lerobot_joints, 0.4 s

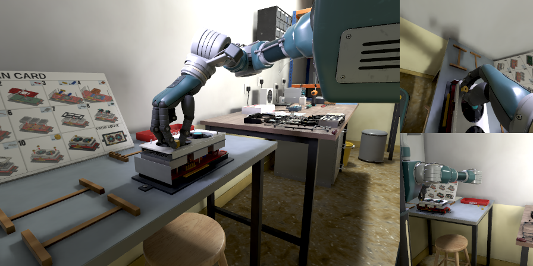R joints 80 40 -89 136 58 -62 41, 356 48 99, -1 0 -100, 49 87 0, 9, tips 14 35 124, 24 58 125, 6 60 124, -10 43 56, -22 41 51. Torso joints 595. Base. Camera 99 415 213, 47 -86 -22, -88 -47 -3
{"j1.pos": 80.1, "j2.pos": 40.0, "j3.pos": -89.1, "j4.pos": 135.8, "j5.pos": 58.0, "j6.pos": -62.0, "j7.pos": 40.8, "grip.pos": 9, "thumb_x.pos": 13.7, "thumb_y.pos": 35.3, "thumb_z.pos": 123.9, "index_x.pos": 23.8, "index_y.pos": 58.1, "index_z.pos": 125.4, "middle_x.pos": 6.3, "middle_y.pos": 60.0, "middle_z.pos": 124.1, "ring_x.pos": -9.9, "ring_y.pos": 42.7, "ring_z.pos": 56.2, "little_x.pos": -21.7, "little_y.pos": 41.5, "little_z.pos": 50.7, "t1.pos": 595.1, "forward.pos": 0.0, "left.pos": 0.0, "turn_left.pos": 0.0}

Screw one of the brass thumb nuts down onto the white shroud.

{"j1.pos": 76.7, "j2.pos": 33.3, "j3.pos": -88.0, "j4.pos": 140.0, "j5.pos": 43.9, "j6.pos": -82.4, "j7.pos": 72.1, "grip.pos": 0, "thumb_x.pos": 14.9, "thumb_y.pos": 46.5, "thumb_z.pos": 120.4, "index_x.pos": 23.1, "index_y.pos": 52.7, "index_z.pos": 123.6, "middle_x.pos": 6.1, "middle_y.pos": 55.0, "middle_z.pos": 122.2, "ring_x.pos": -10.1, "ring_y.pos": 42.1, "ring_z.pos": 56.0, "little_x.pos": -21.0, "little_y.pos": 40.7, "little_z.pos": 51.3, "t1.pos": 594.8, "forward.pos": -0.1, "left.pos": 0.0, "turn_left.pos": 0.0}
